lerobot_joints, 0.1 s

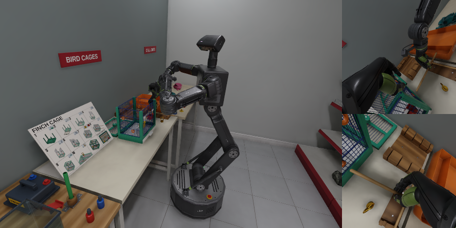R joints 95 46 -121 107 72 -55 87, 445 -183 90, -36 24 -90, 88 -24 -41, 5, tips 15 36 124, 24 56 126, 6 56 125, -10 43 56, -22 42 51. L joints 72 33 -69 125 47 -69 45, 431 -23 275, 18 -18 -97, -68 68 -26, 11, tips 15 -28 124, 15 -65 125, 7 -43 74, -10 -40 66, -21 -39 60. Torso joints 473. Base. Camera 285 1256 691, 1 -91 -41, -100 -3 5
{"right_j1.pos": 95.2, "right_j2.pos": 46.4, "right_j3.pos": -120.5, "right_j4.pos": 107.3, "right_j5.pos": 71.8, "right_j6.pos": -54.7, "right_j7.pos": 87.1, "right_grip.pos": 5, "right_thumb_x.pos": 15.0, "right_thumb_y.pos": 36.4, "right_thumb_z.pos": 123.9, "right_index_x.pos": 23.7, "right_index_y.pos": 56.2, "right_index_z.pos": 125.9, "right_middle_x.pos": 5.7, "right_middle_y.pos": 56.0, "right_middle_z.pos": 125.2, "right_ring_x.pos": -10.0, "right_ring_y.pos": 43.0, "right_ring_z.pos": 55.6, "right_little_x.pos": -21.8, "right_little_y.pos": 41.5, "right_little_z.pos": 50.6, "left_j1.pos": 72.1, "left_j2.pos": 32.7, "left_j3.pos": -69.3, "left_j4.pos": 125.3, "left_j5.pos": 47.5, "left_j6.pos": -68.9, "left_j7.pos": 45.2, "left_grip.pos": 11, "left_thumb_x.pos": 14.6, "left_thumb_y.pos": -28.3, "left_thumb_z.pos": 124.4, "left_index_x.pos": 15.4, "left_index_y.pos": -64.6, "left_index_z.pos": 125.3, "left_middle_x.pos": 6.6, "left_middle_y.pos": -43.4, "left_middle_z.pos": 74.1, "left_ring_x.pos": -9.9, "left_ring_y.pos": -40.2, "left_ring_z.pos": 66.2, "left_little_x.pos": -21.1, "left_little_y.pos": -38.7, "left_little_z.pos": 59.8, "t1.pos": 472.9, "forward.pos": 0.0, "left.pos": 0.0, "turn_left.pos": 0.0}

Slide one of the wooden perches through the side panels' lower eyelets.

{"right_j1.pos": 94.4, "right_j2.pos": 46.7, "right_j3.pos": -120.0, "right_j4.pos": 107.8, "right_j5.pos": 70.8, "right_j6.pos": -53.4, "right_j7.pos": 89.1, "right_grip.pos": 0, "right_thumb_x.pos": 16.2, "right_thumb_y.pos": 50.2, "right_thumb_z.pos": 119.1, "right_index_x.pos": 21.9, "right_index_y.pos": 48.8, "right_index_z.pos": 122.3, "right_middle_x.pos": 5.7, "right_middle_y.pos": 50.0, "right_middle_z.pos": 123.2, "right_ring_x.pos": -10.1, "right_ring_y.pos": 43.3, "right_ring_z.pos": 55.4, "right_little_x.pos": -21.1, "right_little_y.pos": 40.7, "right_little_z.pos": 51.2, "left_j1.pos": 72.1, "left_j2.pos": 32.7, "left_j3.pos": -69.3, "left_j4.pos": 125.3, "left_j5.pos": 47.5, "left_j6.pos": -68.9, "left_j7.pos": 45.2, "left_grip.pos": 11, "left_thumb_x.pos": 14.8, "left_thumb_y.pos": -28.8, "left_thumb_z.pos": 124.4, "left_index_x.pos": 14.4, "left_index_y.pos": -65.2, "left_index_z.pos": 125.3, "left_middle_x.pos": 6.6, "left_middle_y.pos": -43.3, "left_middle_z.pos": 74.1, "left_ring_x.pos": -9.9, "left_ring_y.pos": -40.3, "left_ring_z.pos": 65.8, "left_little_x.pos": -20.8, "left_little_y.pos": -38.6, "left_little_z.pos": 59.8, "t1.pos": 472.9, "forward.pos": 0.0, "left.pos": 0.0, "turn_left.pos": 0.0}
